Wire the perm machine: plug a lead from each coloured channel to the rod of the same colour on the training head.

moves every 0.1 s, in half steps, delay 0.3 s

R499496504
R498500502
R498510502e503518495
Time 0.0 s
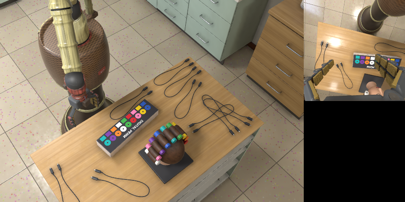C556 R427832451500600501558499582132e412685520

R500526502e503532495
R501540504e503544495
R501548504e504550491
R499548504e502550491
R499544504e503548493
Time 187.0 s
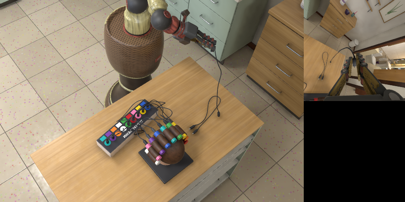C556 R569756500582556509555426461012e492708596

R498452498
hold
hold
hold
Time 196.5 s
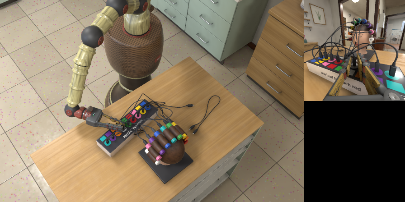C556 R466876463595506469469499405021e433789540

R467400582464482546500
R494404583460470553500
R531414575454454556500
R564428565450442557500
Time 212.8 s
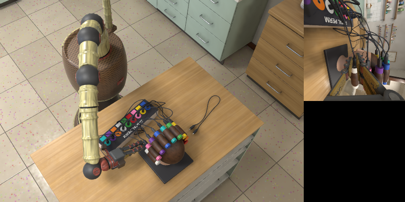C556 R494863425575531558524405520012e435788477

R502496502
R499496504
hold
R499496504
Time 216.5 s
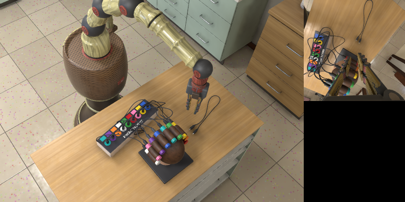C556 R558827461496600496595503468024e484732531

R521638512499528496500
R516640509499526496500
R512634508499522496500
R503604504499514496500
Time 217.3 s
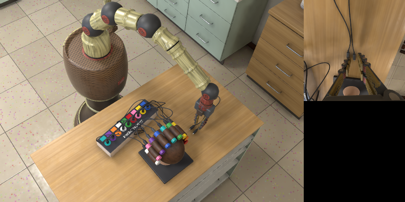C556 R572879468495600496576501435024e501757526

hold
hold
hold
hold
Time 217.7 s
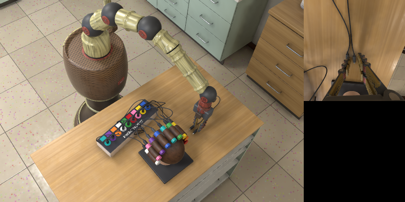C556 R571883468496600495575500434024e501759526

R495498497
R495498495
hold
hold
hold
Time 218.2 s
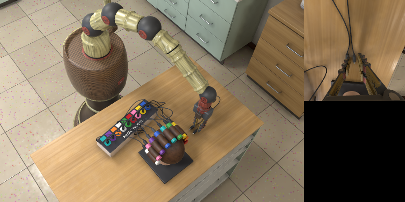C556 R571884467496600495575500434024e501759526

R498512498500502500500
R497528496
R497534496
R500522498500500500476
R496512501
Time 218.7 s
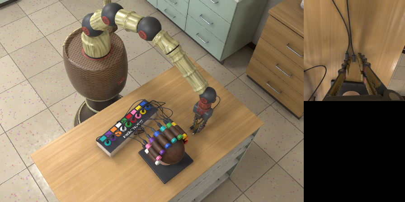C556 R571884467497600495575500434024e501760525

R496504501
hold
hold
hold
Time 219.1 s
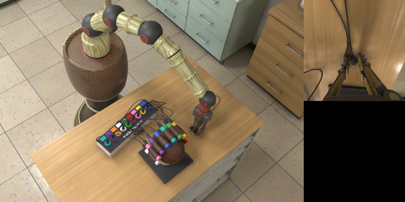C556 R571890466496600496575500433024e503764524

hold
hold
hold
hold
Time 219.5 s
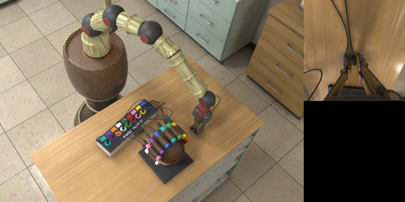C556 R571891466496600496575500433013e503764524

R496468501502500498500
R493434504505500495500
R478396513512500489500
R460380524524502485500
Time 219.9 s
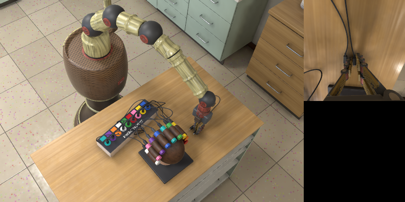C556 R571891466496600496575500433012e503764524

R445372529530502478500
R438374535538502474500
R428382537543504469500
R424390538544506463500
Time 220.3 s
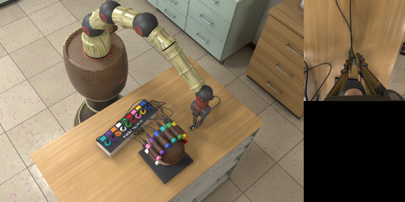C556 R568874469503600503574500433012e495751526

R411402534544510457500
R398414530544514453500
R387432525542522447500
R383446519540530443500
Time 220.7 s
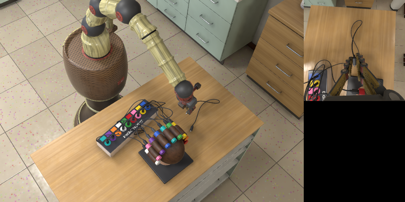C556 R556853475521595524573501431012e475734527

R380458514533538442500
R380468510528544444500
R379476508522552445500
R377482506516560448500
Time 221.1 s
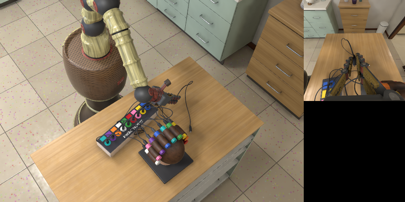C556 R533835482561567543560496420012e453726527

R374488503509568453500
R372494501502572459500
R369500499498574468500
R367504496495574476500
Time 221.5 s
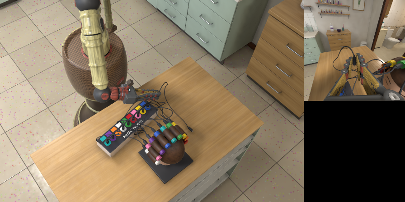C556 R509830483592531522526492404012e434725530

R366510492495570485500
R365516488496564491500
R369528479503552493500
R378544471509542494500
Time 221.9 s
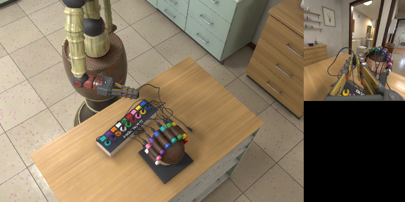C556 R486829482597510478479491403012e420726538

R406570457511526496500
R440592445511512496500
R481606436509498496500
R510610435506492499500
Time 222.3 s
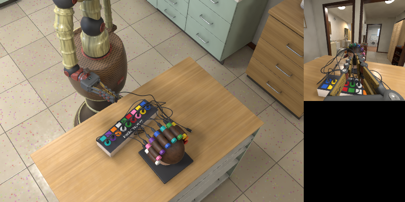C556 R456835479579504439439494421012e409730539

R539604439502486502500
R557594446500484502500
R555570460500488502500
R542546475
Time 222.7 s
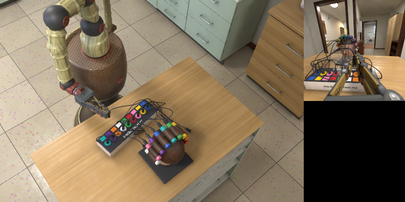C556 R450855466579505439439500421012e401748522

R520520490500500502500
hold
hold
hold
